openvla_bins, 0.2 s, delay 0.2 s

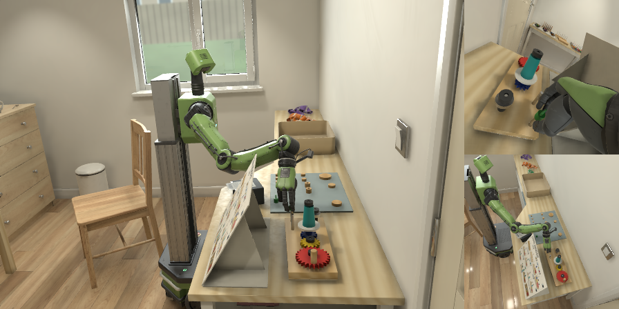R 212 184 1411, 14 95 28, -34 31 -89, 24, tips 15 27 124, 24 66 125, 6 66 125, -10 42 62. Base. Camera 737, -6 -94 -32

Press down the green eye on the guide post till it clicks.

128 118 125 128 126 127 65 128 128 128 128 128 128 128 128 128 128 128 128 128 128 128
